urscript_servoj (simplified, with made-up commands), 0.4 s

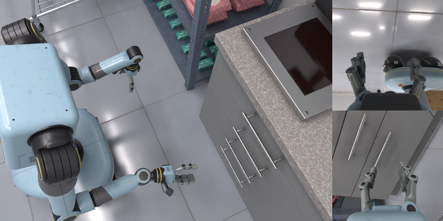R joints 0 10 104 -72 -19 -38, 537 -358 204, 94 -28 -22, -33 -47 -82, 58. L joints 29 0 92 0 -115 0, 432 241 112, -31 0 -95, 0 -100 0, 104. Torso joints 52. Camera 334 -520 1443, 16 36 -92, 92 -40 0
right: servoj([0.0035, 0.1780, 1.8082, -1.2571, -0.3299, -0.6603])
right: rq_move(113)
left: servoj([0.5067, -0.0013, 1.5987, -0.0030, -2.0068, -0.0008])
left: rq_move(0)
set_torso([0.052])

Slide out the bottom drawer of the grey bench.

right: servoj([0.2078, 0.1068, 1.7239, -0.9710, -0.4655, -0.7424])
right: rq_move(130)
left: servoj([0.5068, -0.0009, 1.5977, -0.0019, -2.0064, -0.0005])
